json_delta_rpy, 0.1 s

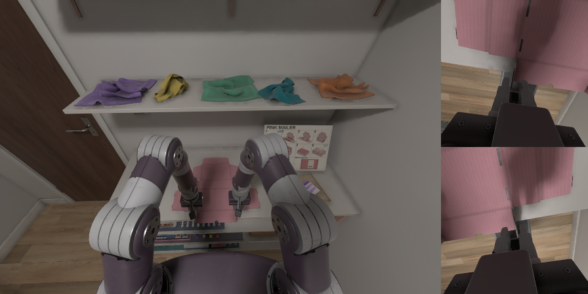R 387 -92 87, 0 0 -100, 1 -100 0, 20. L 379 122 88, 0 0 -100, 0 -100 0, 20. Base. Camera 25 -1 858, 72 -1 -70, -1 -100 0

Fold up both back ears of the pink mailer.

{"right": {"position": {"x": 4.4, "y": -3.0, "z": 0.5}, "grip": 0.00}, "left": {"position": {"x": 4.5, "y": 3.0, "z": 0.6}, "grip": 0.00}}
